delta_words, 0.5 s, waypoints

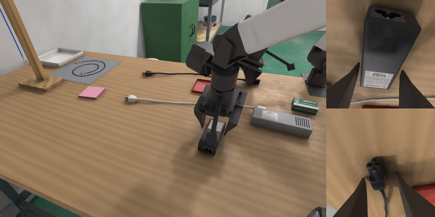R 335 381 691, -32 94 11, -34 -1 -94, 47. L 129 373 405, 12 94 31, -88 -4 47, 62. Camera 396, -2 59 81, 100 4 0

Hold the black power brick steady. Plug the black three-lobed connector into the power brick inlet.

R down 1 away 3 tipaway 0 close 40 L right 2 down 2 away 1 tipaway 0 close 17
